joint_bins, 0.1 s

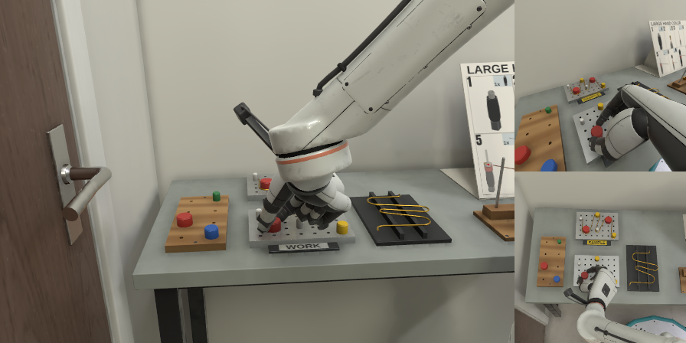R joints -9 3 133 -85 60 157, 566 -105 856, 58 -12 -81, -20 -98 0, 15, tips 21 39 177, 22 87 178, 10 64 89, -14 60 80, -31 59 72. Torso joints 385. Camera 222 514 1196, 49 -80 -33, -86 -51 -3

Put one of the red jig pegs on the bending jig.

128 128 128 128 128 128 31 128 127 128 128 129 128 128 128 128 128 128 128 128 128 128 128
